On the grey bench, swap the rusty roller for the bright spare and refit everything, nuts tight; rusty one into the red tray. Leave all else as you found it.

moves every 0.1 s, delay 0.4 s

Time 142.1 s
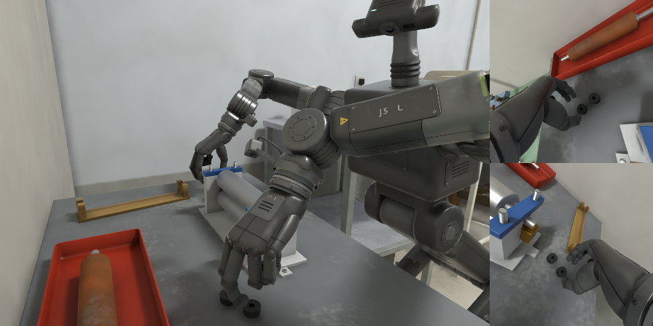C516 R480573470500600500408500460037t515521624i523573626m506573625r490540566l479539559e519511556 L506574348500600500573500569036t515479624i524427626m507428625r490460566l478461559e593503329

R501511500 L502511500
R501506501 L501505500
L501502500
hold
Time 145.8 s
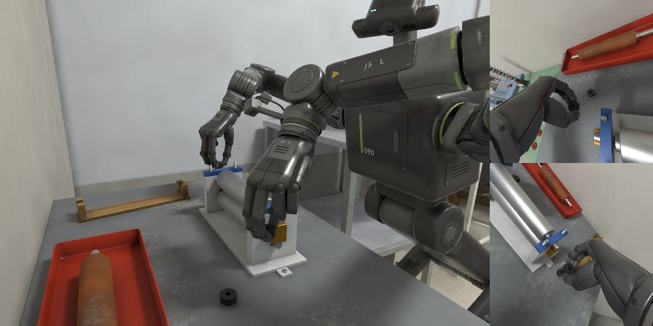C516 R488557456500600500433500426021t516529625i524565625m506564626r490543556l478542551e519506554 L514557365499600500554500584020t515470624i523435625m506435625r490458556l478458551e589494335

R507503491499490499500 L509501519501493499500
R503507497499496500500 L504507507t499490498r500499500
L502506501500499500500
R501501500500500500500 L501501500
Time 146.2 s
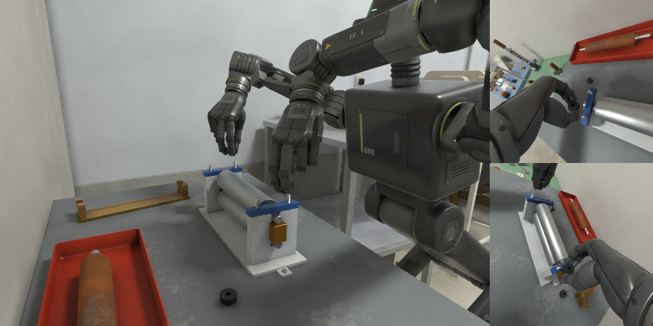C516 R497546444499600500462500407020t516529624i524565625m506564626r490543556l478542551e515500545 L523546383500600500537500593020t515470624i523435625m506435625r490458556l478458551e583482347

L501500500500500500500
hold
hold
hold
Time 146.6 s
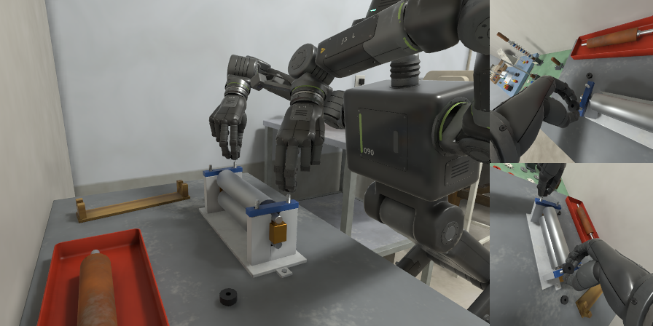C516 R498548442500600499468499405020t516529624i524565625m506564625r490543556l478542551e514501543 L524548386500600500533500594020t514470624i523435625m506435625r490457556l478458551e580481350

hold
R502501500 L501501501
R501503500 L501504501
R501505500 L501505501
R501504500 L501505500
R502503500 L501504500
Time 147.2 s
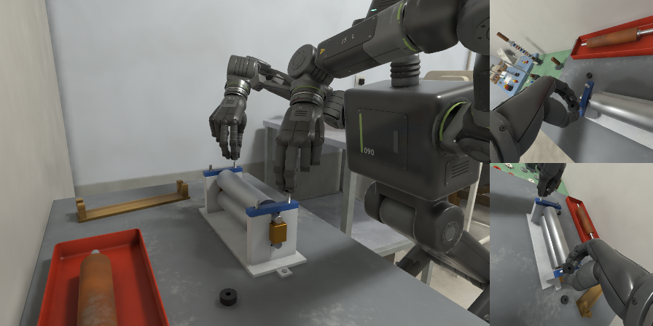C516 R498549442500600499468500405020t516529624i524565625m506564625r490543556l478542551e514501543 L524549386500600500533500594020t514470624i523435625m506435625r490457556l478458551e580481351

R502503500
L501500500
hold
hold
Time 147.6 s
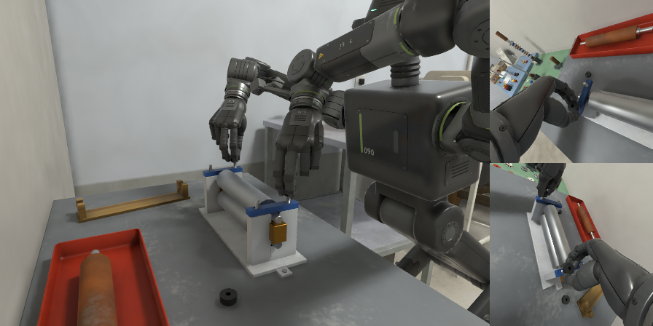C516 R498550442500600499468499405020t516529624i524565625m506564625r490543556l478542551e513502543 L524551387500600500533500594020t514470624i523435625m506435625r490457556l478458551e579482351

R501500499 L502501499
R501502499 L502503499
R501504499 L502505498
R501503499500502500500 L501504499500502500500
R501502499500517500500 L501502499500517500500
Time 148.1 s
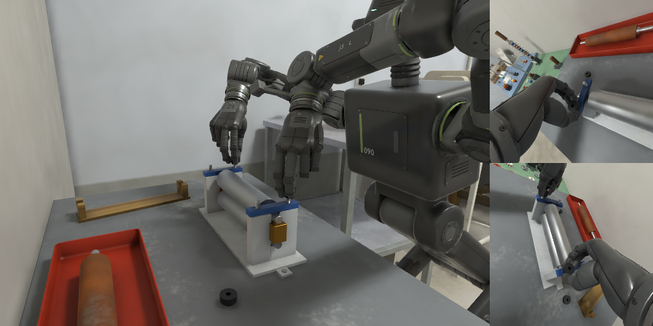C516 R498552442500600500468500405020t516529624i524565625m506564625r490543556l478542551e513502544 L524551387500600500533500594020t514470624i523435625m506435625r490457556l478458551e579482351

R501499499500533501500e503480490 L502500499500533500500e522506478
R502499499501543501500t499511497i499495498m501495499 L502500498501543500500
R501499499501547500500e495481472 L502500499500547500500
R501499499500551500500 L501500499500550500500e537523465
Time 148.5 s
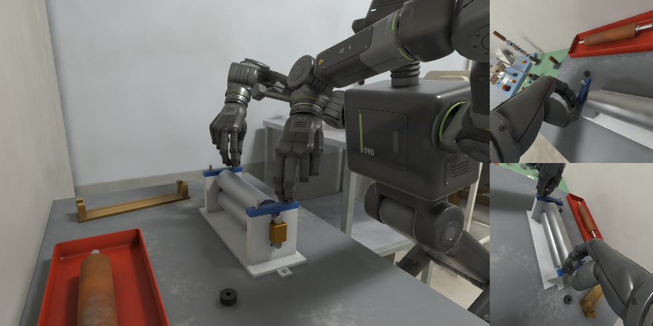C516 R498553442500600499465500406020t516529624i524565625m506563625r490543556l478542551e513503543 L524553387500600500536500593020t514470625i523436625m506436625r490457556l478458551e578483350

R501499499500553500500 L501500499500552500500
R501499499500553500500 L502500499500553501500e537529471
R500499499500551500500 L502500499500551501500
R500499499500548500500e503481449 L501500499501548500500
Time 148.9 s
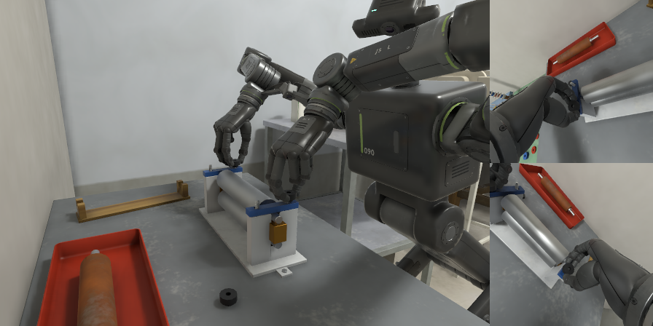C516 R498553442500600500418500443021t515529624i524565625m507564625r490543556l478542551e513495537 L524553387500600500583500556020t515470625i523435625m506436625r490457556l478458551e589488339

R500500500500546500500t503512497i499497499 L500500499501545500500
R500499500500545500500e505490458 L500499500501544500500e501530490
R500499500501545500500 L500500500500544500500e491539492
R501499500501536500500 L500500500501535500500
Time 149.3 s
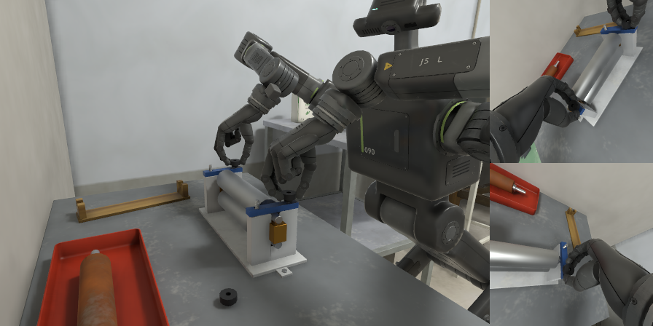C516 R498553442500600500401500511021t513528624i523564625m507563625r490543556l478542551e511486517 L524553387500600499599500487020t515470625i523435625m506435625r490457556l478458551e602498328

R500499500500519499500 L501500500501519500500e493518498
Rt504512497m499494498 L501499501
hold
hold
